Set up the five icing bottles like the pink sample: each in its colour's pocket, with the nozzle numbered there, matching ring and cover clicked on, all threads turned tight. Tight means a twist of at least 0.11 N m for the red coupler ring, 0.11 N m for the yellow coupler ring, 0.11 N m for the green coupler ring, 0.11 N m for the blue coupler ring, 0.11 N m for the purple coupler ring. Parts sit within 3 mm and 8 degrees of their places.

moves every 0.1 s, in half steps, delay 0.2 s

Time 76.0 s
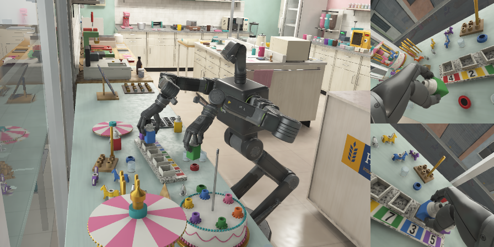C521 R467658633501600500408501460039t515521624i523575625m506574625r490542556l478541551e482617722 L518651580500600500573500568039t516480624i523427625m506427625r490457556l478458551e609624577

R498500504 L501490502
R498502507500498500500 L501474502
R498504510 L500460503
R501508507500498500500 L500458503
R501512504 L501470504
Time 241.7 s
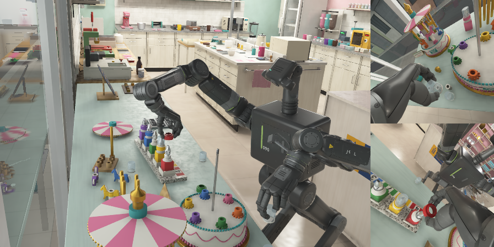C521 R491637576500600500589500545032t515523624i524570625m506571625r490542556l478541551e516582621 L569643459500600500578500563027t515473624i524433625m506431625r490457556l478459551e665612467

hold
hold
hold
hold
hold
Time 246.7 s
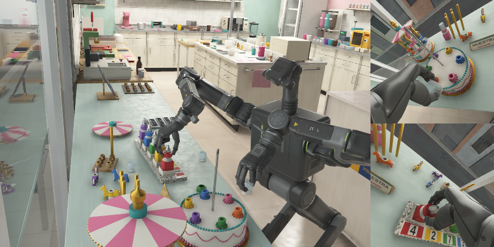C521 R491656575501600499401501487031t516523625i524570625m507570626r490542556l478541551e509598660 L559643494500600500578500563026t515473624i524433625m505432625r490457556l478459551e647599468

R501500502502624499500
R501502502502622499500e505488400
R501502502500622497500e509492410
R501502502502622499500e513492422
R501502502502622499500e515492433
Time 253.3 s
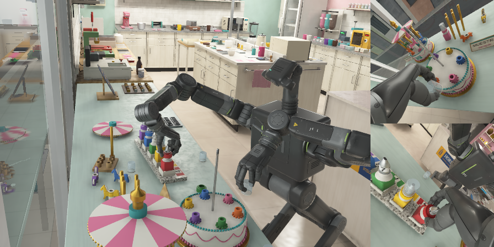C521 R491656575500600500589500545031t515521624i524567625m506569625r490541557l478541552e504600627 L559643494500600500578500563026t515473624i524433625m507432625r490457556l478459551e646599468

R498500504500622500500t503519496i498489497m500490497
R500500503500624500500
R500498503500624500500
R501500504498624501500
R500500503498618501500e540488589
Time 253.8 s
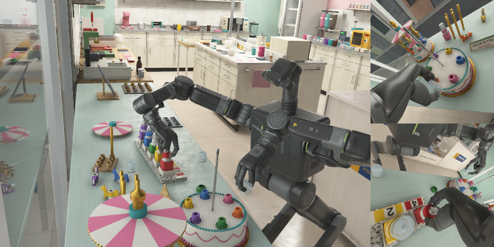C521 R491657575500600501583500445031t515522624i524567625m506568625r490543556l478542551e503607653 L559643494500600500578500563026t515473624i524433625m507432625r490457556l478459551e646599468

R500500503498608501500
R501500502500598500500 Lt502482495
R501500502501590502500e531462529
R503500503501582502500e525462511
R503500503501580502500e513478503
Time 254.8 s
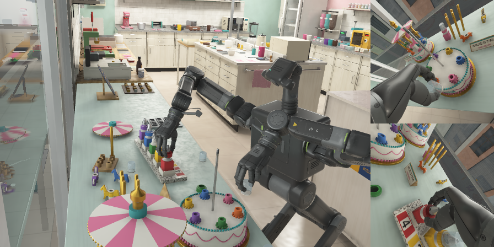C521 R491657575500600500436500423031t516522624i524567625m506568625r490543556l478542551e514599673 L559643494500600500578500563026t516473624i524433625m507432625r490457556l478459551e646599468

R504502499502624499500
R503502500502624499500e492446374
R503502500502624499500
R504502502503622500500e507462380
R504502502502622499500
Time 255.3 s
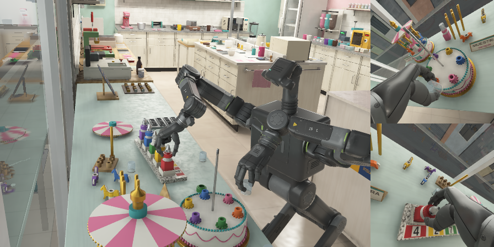C521 R491657575500600499400500509031t516521624i524567625m506568625r490543556l478542551e509593651 L559643494500600500578500563026t516473624i524433625m507432625r490457556l478459551e646599468

R503500503502622499500e506494407
R503502503502622499500e506500420
R503500500502610499500t501513497i499493498m500494498e512494433
R503500500500574500500t500503500i500498500m500499500
R501500502499534498500t500499500i500501500m500501500
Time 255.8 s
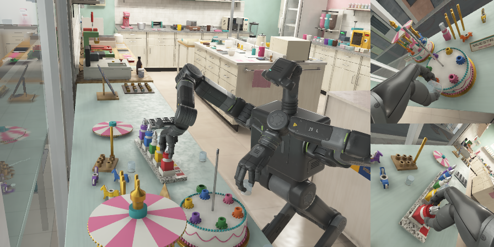C521 R491657575500600500457500590031t516521624i524567625m506568625r490543556l478542551e510588627 L559644494500600500578500563026t516473624i524433625m507432625r490457556l478459551e646599468

R503500503499510498500t500499500i500501500m500501500
R501500502t500498500i500502500m500502500
Rt500498500i500502500m500502500
Rt500494500i499509500m500507500r500499502l500499501
Rt500496500i499509500m500507500r500497503l501497503
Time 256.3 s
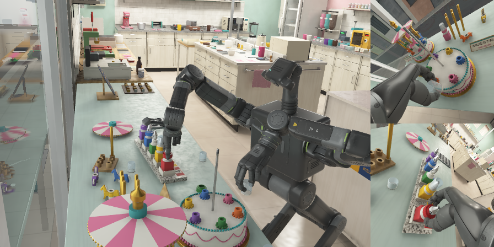C521 R491657575500600500490500600036t516519625i524569626m506570625r490543556l478542551e511588622 L559643494500600500578500563026t516473624i524433625m507432625r490457556l478459551e646599468

Rr500498506l500499504
R501498502500498500500i500502500r500499504l500499503
R501498502500464500500m500501500r500500503l500501504
R500496503498418501500t500501500r500500502l501499504e506482536
R501496504498386501500r500500502l501499504
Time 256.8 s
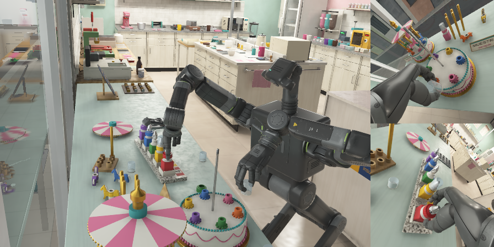C521 R491657575500600500490500599049t515515625i523579626m506578625r490540561l478540555e511588621 L559643494500600500578500563026t516473624i524433625m507432625r490457556l478459551e646599468

R501496504498378501500r500500502
R503498503500378500500r500500502e499498589
R500498503500376500500r500500502
R500498503500378500500e499524615
R501498502498378501500e492556623
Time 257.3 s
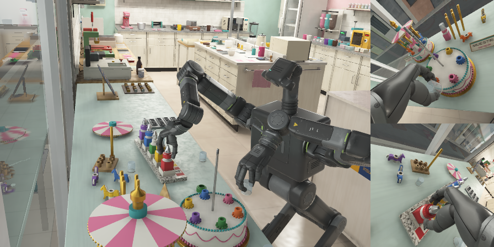C521 R491657575500600500417500556048t515515625i523579626m506578625r490540565l479539559e511586636 L559643494500600500578500563026t516473624i524433625m507432625r490457556l478459551e646599468

R501496502498380501500
R501496504498382501500
R500498503500388500500
R500498503500398500500
R498498501499404498500
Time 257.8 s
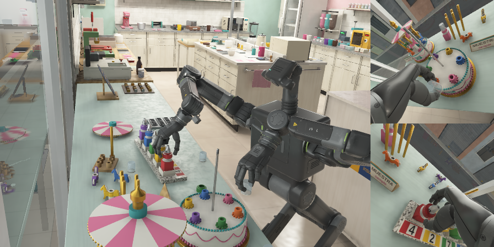C521 R491657575500600500410500457048t515515625i523579626m506578625r490540566l479539560e511598665 L558643494500600500578500563026t516473624i524433625m507432625r490457556l478459551e646599468

R498498501499408498500
R500498500497408500500e491546508
R500498500498406501500e480554491
R501500502498400501500e467566473
R501498502500394500500e466558453
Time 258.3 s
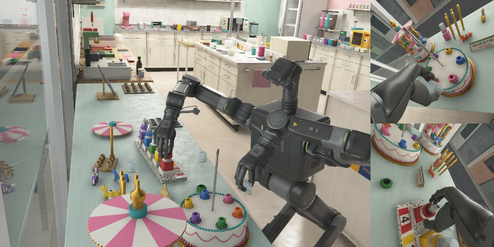C521 R491657575500600500471501404048t515515625i523579626m506578625r490540566l479539560e511611675 L558643494500600500578500563026t516473624i524433625m507432625r490457556l478459551e646599468

R503500500500384500500
R502496499498378501500
R504500499498376501500
R504498499498376501500e471492389
R504498499500378500500
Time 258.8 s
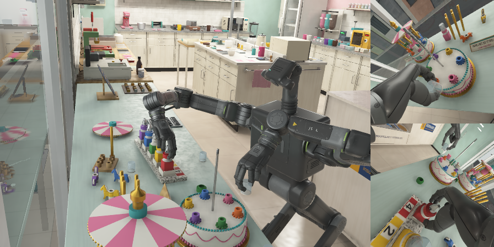C521 R491657576500600500559500419048t515515625i523579626m506578625r490540566l479539560e503622662 L558643494500600500578500563026t516473624i524433625m507432625r490457556l478459551e646599468

R503496500501380502500e488484391
R503498500501394502500e497480412
R502498499500408503500e508440428
R501498502500414503500i500499500m500499500e522408438 Le498498501
R501496502500406503500t500506499i500497499m500497499e533390434
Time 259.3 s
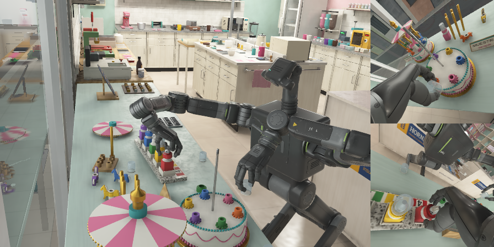C521 R491657575501600499600499507048t515515625i523579626m506578625r490540566l479539560e498620637 L558643494500600500578500563026t516473624i524433625m507432625r490457556l478459551e646599468

R501498502500400503500t500503500i500497500m500497500e539402434
R501496502501424502500t499505500i500495500m500495500
R500498503501458502500i500495500m500496500e515474480
R500498503500484500500t500504500i500495500m500495500
Rt500498500i500495500m500495500
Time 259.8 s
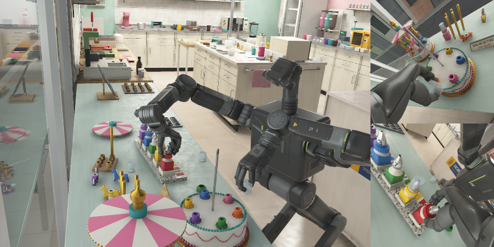C521 R491657575500600500567500574040t515519624i523575625m506575625r490540566l479539560e505599623 L559644494500600500578500563026t516473624i524433625m507432625r490457556l478459551e646599468

Ri500495500m500495500
Ri500495500m500501500
Rt500506499i500499499m500499499
Rt501514498i500497499m500495499r500501498l500501498
Rt501519496i499494498m500492498r500500497l501500497
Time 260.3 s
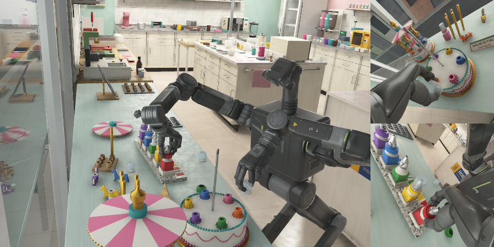C521 R491657575500600500562500579035t515518625i524568626m506569625r490540566l479539560e505598622 L559643494500600500578500563026t516473624i524433625m507432625r490457556l478459551e646599468

R500498500t501516497l501500497
Rt501513498r500500497l501500497
Rr500500497
Rl500500498
Rr499500497l500500498
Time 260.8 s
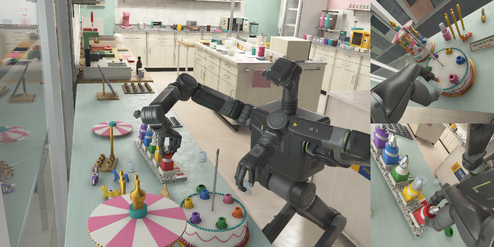C521 R491657575500600500562500578032t515522624i524568625m507569625r491540562l480539556e505598622 L559643494500600500578500563026t516473624i524433625m507432625r490457556l478459551e646599468

hold
R501500502500522500500r500501497l500501498 Li498509497m499509497
R501500502500566500500e494508521
R500500503500604500500
R500500503500620500500t501515497i499492499r499501499l500501499e482526566
R500502503500622500500t501517496i499491498m499491497e481542593
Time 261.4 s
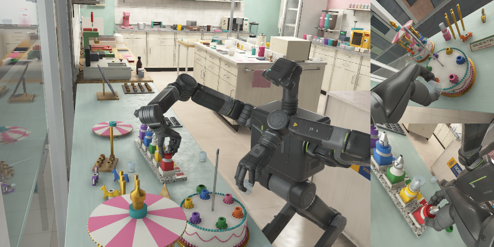C521 R491657575500600500575500566032t515522624i524568625m507569625r490541557l479540552e505599624 L559643494500600500578500563026t516473624i524433625m506432625r490457556l478459551e646599468

R500500503499622498500t501518496i499490498m499490497r500501499e487542607
R500500503497624500500r500502499l500501499e497536616
R500500503500624500500
R498500504500624500500t503518496
R497500503498622501500e535496609
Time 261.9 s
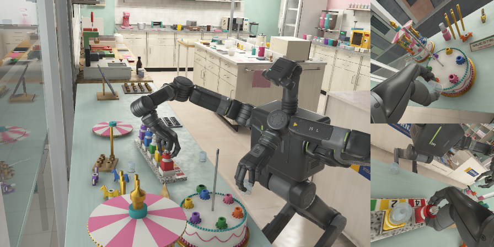C521 R491657575500600500595500469031t514522624i524568625m506569625r490542556l478541551e502606646 L559643494500600500578500563026t516473624i524433625m506432625r490457556l478459551e646599468

R500500503498618501500
R500500503500610503500 Lt500482495i499509498
R500500503501602502500e536474553
R501500502500592500500
R501500502500584500500
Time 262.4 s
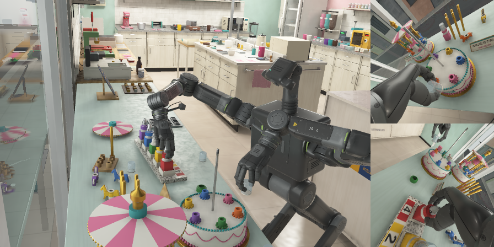C521 R491657575500600500524500403031t515522624i524568625m506569625r490543556l478542551e510606669 L559643494500600500578500563026t516473624i524433625m506432625r490457556l478459551e646599468

R503502503501580502500e515478509
R503502503501582502500e502494496
R501502502501584502500e487510485
R500502503500586500500e477516469
R500502503502596499500e470508447
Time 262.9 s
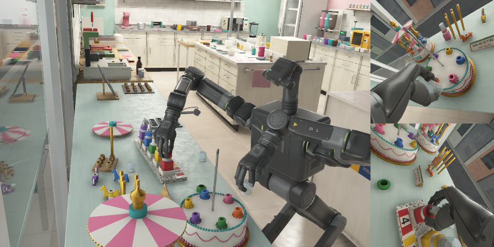C521 R491657575500600500453500412031t516522624i524568625m506569625r490543556l478542551e514600674 L559643494500600500578500563026t515473624i524433625m506432625r490457556l478459551e646599468

R501502502502608499500
R503502500502618499500
R503502500503622500500t500518495e489444380
R503502500503624500500
R503502500503624500500e503456375
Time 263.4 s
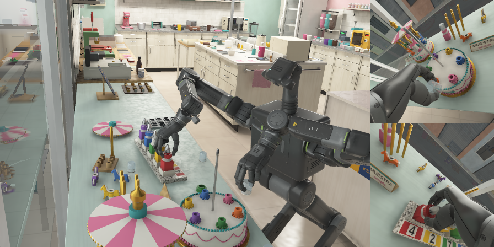C521 R491657575500600499403500477031t516522624i524568625m506569625r490543556l478542551e509598660 L558643494500600500578500563026t515473624i524433625m506432625r490457556l478459551e646599468

R504502502502624499500e508470387
R504500505502624499500
R505500503502614499500e504500419
R504500502500600497500t506519496i498492498m500490496e511492434
R504500502500582497500
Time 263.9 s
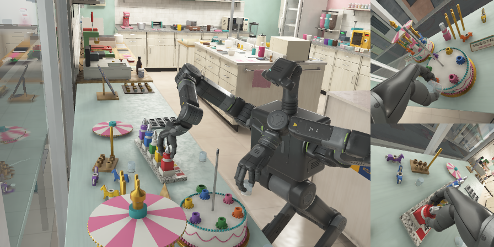C521 R490657575499600500432500573031t512522624i524567625m506569625r490543556l478542551e509589632 L559644494500600500578500563026t515473624i524433625m506432625r490457556l478459551e646599468

R505500503499568498500t511518496i498494498m499488496
R507500502500544497500e500506482
Rt515518496
Rt518518496m498487495
hold
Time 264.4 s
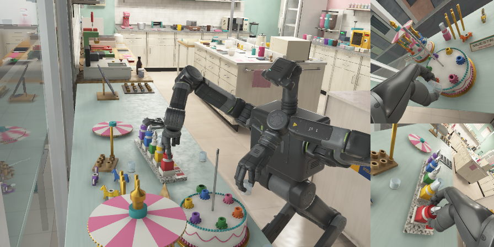C521 R490658575499600500490500599030t506523623i524565625m507570625r490543556l478542551e510589622 L558643494500600500578500563026t515473624i524433625m506432625r490457556l478459551e646599468

R507500502499504498500
Lt502482495
hold
Rt511511499i498496499m500492498
R507498502t502502500i500499500m500499500
Rt500499500i500501500m500501500
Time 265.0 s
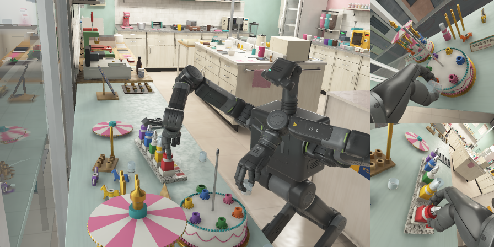C521 R490658575499600500492499600030t507523623i525565625m506570625r490543556l478542551e510589621 L558643494500600500578500563026t515473624i524433625m506432625r490457556l478459551e646599468

R506498501t500499500i500502500m500501500
R503490500499488498500t500499500i500503500m500502500
R501470502499458498500t500498500i500503500m500502500
R501446502498426501500t503493500i500511500m500507499r500498502l500499502
R503430503498402501500t505493501i499513500m500507500r500499504l500499503e520460559
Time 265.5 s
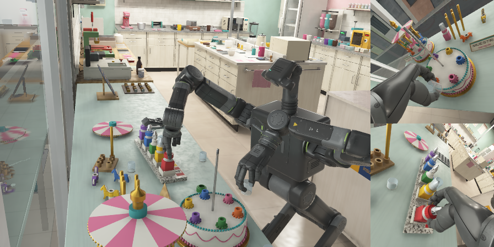C521 R491657575500600500490500600035t506520623i525567625m507573626r490543556l478542551e511589621 L559643494500600500578500563026t515473624i524433625m506432625r490457556l478459551e646599468

R510426497500394500500t506499501i499506500m500501500r500497505l501498506e521464566
R527434483500390500500t505498500i499503500m500502500r500499506l500499504e518472563
R543454470500392500500t504499500r500500504l500500503e512486555
R555480463500390500500t502498500r500501503l500500502e502500553
R558504460500388500500r500500502e491516552
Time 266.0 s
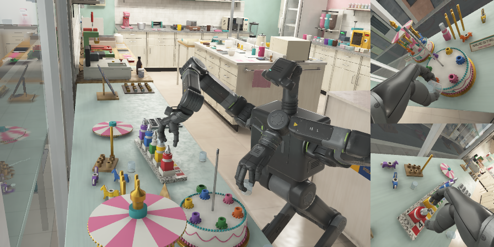C521 R493642574500600500423500564048t513515624i524579625m507578625r490540562l478540556e515581635 L559643494500600500578500563026t515473624i524433625m506432625r490457556l478459551e646599468

R561524460498384501500r500500502e484530552
R559540462498386501500l501500501e477544548
R559558462499386498500r500500501e470558543
R558568460499386498500i500501500e467566532
R558572460499388498500l500499501e467568522
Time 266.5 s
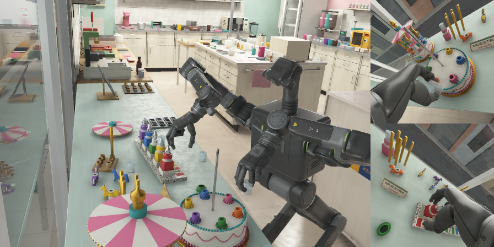C521 R507644563499600500404499473052t514513624i524580625m507580625r490541565l478540558e513585647 L559643494500600500578500563026t515473624i524433625m506432625r490457556l478459551e646599468

R558574460499388498500e469566510
R558574460499388498500e471564493
R550568464499402498500e473556480
R540562473499426498500e477548478
R526552484499454498500e483536480
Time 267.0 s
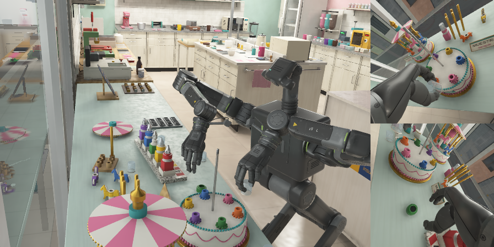C521 R521661553499600501468501405052t514513624i524581625m507580625r490541566l479539560e505600650 L559643494500600500578500563026t515473624i524433625m506432625r490457556l478459551e646599468

R511530494499478498500
R504510499499494498500
R501500502
hold
R500500503t501502500i500498500m500498500
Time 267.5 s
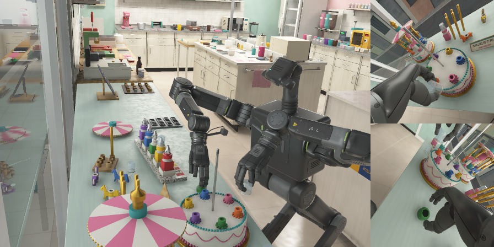C521 R526672549499600500506500400052t514513624i524581625m507580625r490541566l479539560e502608647 L559643494500600500578500563026t515473624i524433625m506432625r490457556l478459551e646598468

R501510504t501504500
R502524509t500501500m500499500
R504532507t500501500m500499500
R502534506t500505500i499497500m500497500r500500499l500500499
R503528503t500503500i500496500m500496500r500499500l501500500
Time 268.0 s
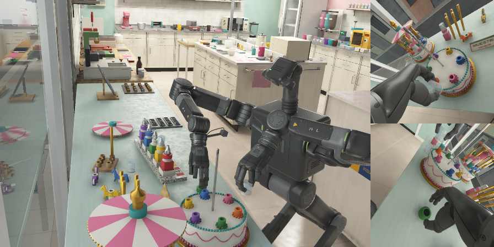C521 R527674549500600500505500400048t515516624i524579625m507579625r490541566l479539560e501609647 L559643494500600500578500563026t515473624i524433625m506432625r490457556l478459551e646599468

R501520502t500504500i500495500m500495500
Rt500504500i500496500m500495500r500500501l500500501
Ri500496500m500495500
R501498502t500504500i500496500m500495500
Rt500501500i500496500m500498500
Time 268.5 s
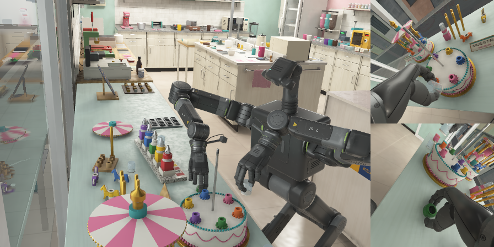C521 R527680550500600500505500400038t515520624i524574625m507573625r490540566l479539560e500612646 L559643494500600500578500563026t515473624i524433625m506432625r490457556l478459551e646599468

Rt500499500i500496500m500501500
R501496502t500503499i499500500m500498499r500500499
R496474508500496500500t501510498i499498499m500495498r500500498l500500498
R490444516500490500500t501512498i499497499m500494499r500500497l501500497e511474530
R471424537500478500500r500500497e513494557
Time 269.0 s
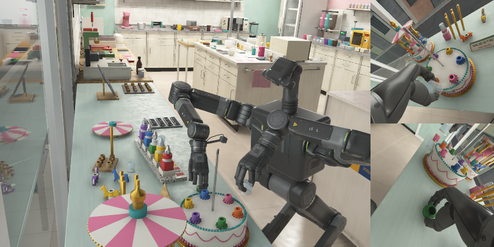C521 R527680550500600500505500400035t515520624i524570625m507571625r490540566l478539560e500612646 L559643494500600500578500563026t515473624i524433625m506432625r490457556l478459551e646599468

R453418559500464500500r500500497l501501497e514520577
R437416578500454500500t500510498i500495499m499494498r500500497e514538579
R432414587500446500500t500512498m499493498r500500497l500500498e516528567
R429410590500444500500t500513497i500494499r500500497l500500498e515512547
R429410590500442500500i499494499l500500498
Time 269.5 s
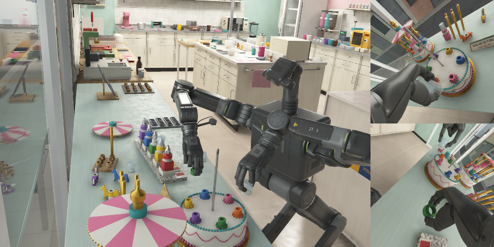C521 R518664560500600500527500404032t515523624i523570625m506570626r490540562l479540556e503614660 L559644494500600500578500563026t515473624i524433625m506432625r490457556l478459551e646599468

R427412591500442500500m500493497r500501497l500501498
R424418596503440500500l500501498
R419438600503436500500e497490487
R412462607503432500500m500493498r499501499l500501499e496482480
R423484595503440500500
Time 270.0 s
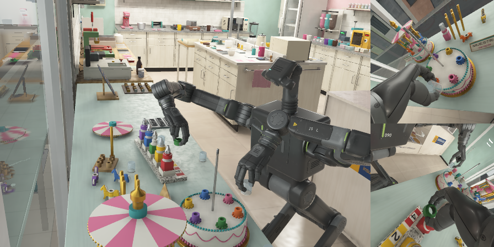C521 R500643583500600499568499427032t515523624i524570625m506570625r490541558l479541552e506615667 L558643494500600500578500563026t515473624i524433625m506432625r490457556l478459551e646599468

R443496573503456500500
R463500549504468502500r500501499e497490484
R469502538504474502500e505466488
R471500537503474503500e513440487
R471498537501476502500e520422483
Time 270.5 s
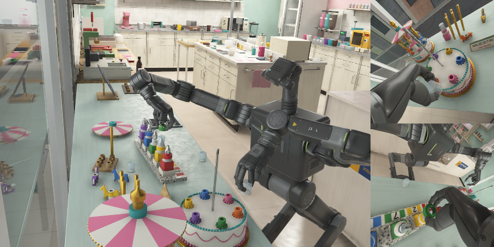C521 R484638603501600499593499464032t515523624i524570625m506570625r490542557l478542551e505613664 L558643494500600500578500563026t515473624i524433625m506432625r490457556l478459551e646599468

R471510540501476502500e521428478
R469518538501476502500e514446473
R479518528501484502500e509470482
Re504482489
hold
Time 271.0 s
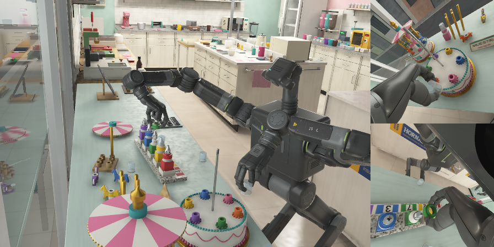C521 R476640612500600500599500484032t515523624i524570625m506570625r490542556l478542551e509598659 L559643494500600500578500563026t515473624i524433625m506432625r490457556l478459551e646599468

hold
hold
hold
hold
hold
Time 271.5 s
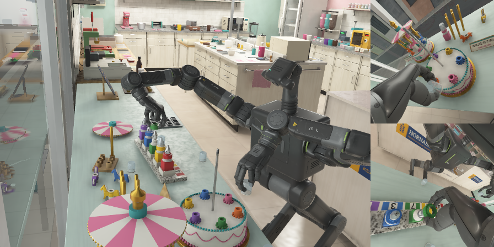C521 R474641614500600500599500487032t515523624i524570625m506570625r490542556l478542551e509596658 L558643494500600500578500563026t515473624i524433625m506432625r490457556l478459551e646599468

R504496499
hold
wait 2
R503512503t500515497i499493499m500492498r500501500e496514508
R503528503t500517496i499492498m500491497e490530513
R503542503t501518496i499491498m500490497e488538517
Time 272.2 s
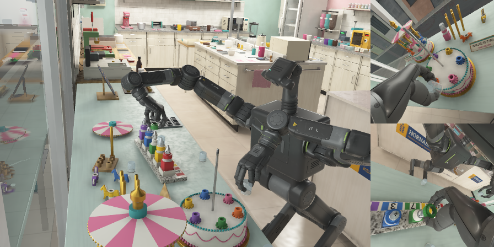C521 R475641614500600500599500487032t515523624i524570625m506570625r490542556l478542551e509596658 L558643494500600500578500563026t515473624i524433625m506432625r490457556l478459551e646599468

R501544502l500500499e489538515
R501540502e489536512
R503536500e492536512
R503526500e494520505
R503520500
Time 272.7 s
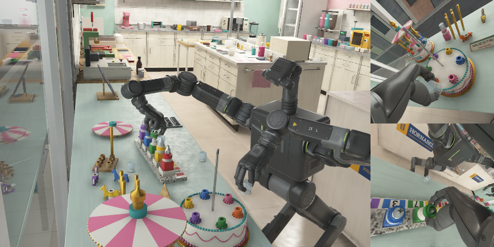C521 R474652614500600500599500487031t514523624i524569625m506569625r490543556l478542551e507604662 L558643494500600500578500563026t515473624i524433625m506432625r490457556l478459551e646599468

R503510500
R503506500500508500500
R503504500500544500500
R501502502500586500500e522528567
R503500503500612500500e534550594
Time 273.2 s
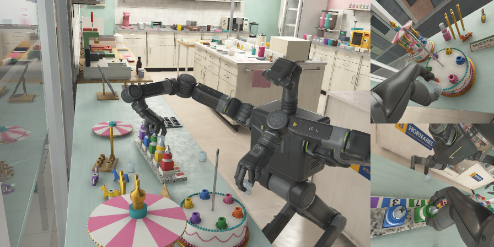C521 R475656614500600500599500483031t514523624i524569625m506569625r490543556l478542551e506607663 L558643494500600500578500563026t515473624i524433625m506432625r490457556l478459551e646599468

R501500504500620500500
R501500504500620500500
R501500502498622501500t504518496
R501500502498622501500
R503500503498620501500
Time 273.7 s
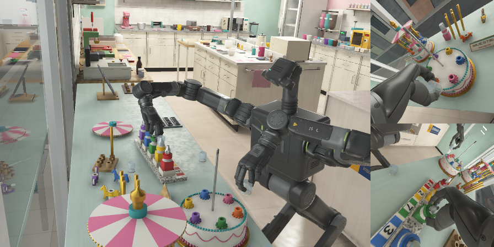C521 R475656614500600501545501411031t513523624i524569625m506570625r490543556l478542551e515617683 L559643494500600500578500563026t515473624i524433625m506432625r490457556l478459551e646599468

R503502503499616498500
R501502502500614500500
R501502502500610500500
R501502502500610500500
R501502502500612500500
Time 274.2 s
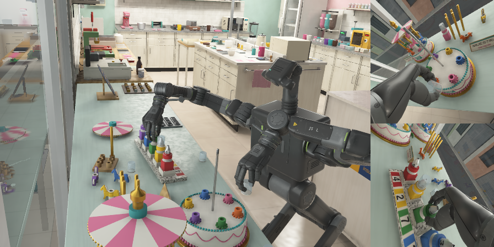C521 R475656614500600500451500413031t515524624i524570625m506569625r490543556l478542551e526628697 L559643494500600500578500563026t515473624i524433625m506432625r490457556l478459551e646599468

R503502500502612499500e474460475 Le498500501
R503502500502616499500
R501502502503618500500
R502502499503620500500e447414420
R502502499502620499500
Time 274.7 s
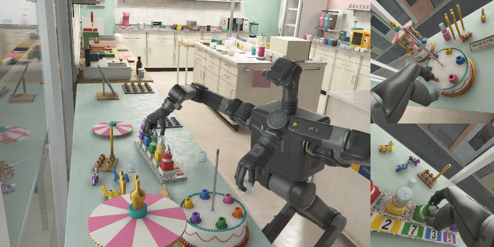C521 R475656614501600499401500490031t516523624i524570625m506569625r490543556l478542551e523623694 L559643494500600500578500563026t515473624i524433625m506432625r490457556l478459551e646599468

R502502499502620499500t500518496i499491498e454424400
R500502500502620499500
R501502502503598500500t500509498i499495499m500495499e471462420
R503502500502560499500t501500500i500501500m500499500
R503502500502524499500t502499500i500502500m500501500
